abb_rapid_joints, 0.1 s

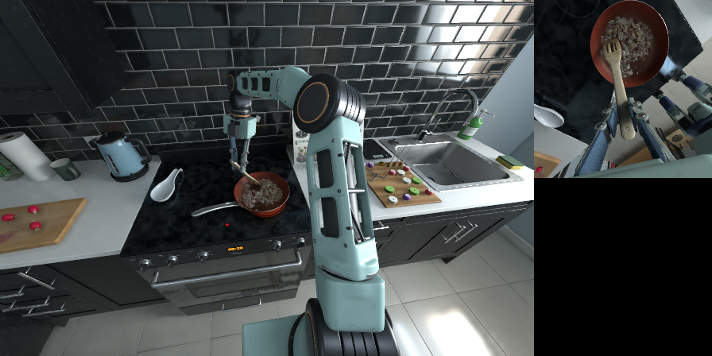R joints 10 44 39 66 -15 84 57, 572 148 231, -17 13 -98, -54 -84 -2, 23. Torso joints 442. Base. Camera 4 123 670, 74 -11 -67, -14 -99 0
MoveAbsJ [9.9,43.6,38.5,66.0,-15.1,84.3,56.6], vmax, fine, tool0;
g_MoveTo 22.6;
Set_torso [442.2];
Set_base [0.0,0.0,0.0];

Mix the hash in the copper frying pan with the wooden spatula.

MoveAbsJ [9.1,46.4,38.3,60.3,-14.9,88.8,55.0], vmax, fine, tool0;
g_MoveTo 0.0;
Set_base [-0.2,0.3,0.0];
